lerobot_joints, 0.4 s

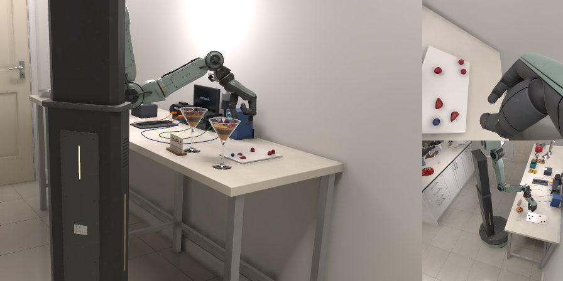R joints 63 3 116 -12 -82 -1, 275 -460 161, -18 -8 -98, 37 -93 1, 10, tips 20 35 148, 21 76 150, 8 52 90, -13 48 80. Torso joints 825. Base. Camera -1435 -651 478, 96 18 -23, 19 -98 5
{"j1.pos": 62.8, "j2.pos": 2.9, "j3.pos": 116.2, "j4.pos": -12.3, "j5.pos": -82.0, "j6.pos": -0.7, "grip.pos": 8, "thumb_x.pos": 19.8, "thumb_y.pos": 35.5, "thumb_z.pos": 148.3, "index_x.pos": 21.0, "index_y.pos": 76.4, "index_z.pos": 149.7, "middle_x.pos": 8.2, "middle_y.pos": 52.1, "middle_z.pos": 89.7, "ring_x.pos": -13.4, "ring_y.pos": 48.3, "ring_z.pos": 79.7, "t1.pos": 825.4, "forward.pos": 0.0, "left.pos": 0.0, "turn_left.pos": 0.0}

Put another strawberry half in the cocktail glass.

{"j1.pos": 57.8, "j2.pos": 3.1, "j3.pos": 110.2, "j4.pos": -21.8, "j5.pos": -81.3, "j6.pos": 21.5, "grip.pos": 8, "thumb_x.pos": 20.0, "thumb_y.pos": 35.4, "thumb_z.pos": 148.3, "index_x.pos": 20.9, "index_y.pos": 76.7, "index_z.pos": 149.7, "middle_x.pos": 8.2, "middle_y.pos": 52.0, "middle_z.pos": 89.7, "ring_x.pos": -13.4, "ring_y.pos": 48.3, "ring_z.pos": 79.9, "t1.pos": 825.4, "forward.pos": 0.1, "left.pos": 0.0, "turn_left.pos": 0.0}
